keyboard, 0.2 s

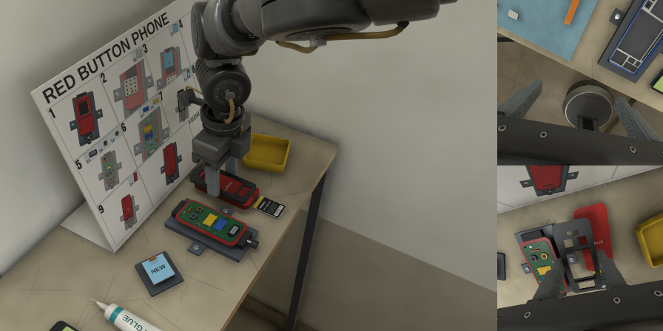R -23 593 590, 0 100 0, 49 0 87, 49. L -183 536 33, 0 100 0, 26 0 96, 110. Base. Camera 654, 3 69 73, 100 -4 0

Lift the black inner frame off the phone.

R> d4 f18 w20 x8
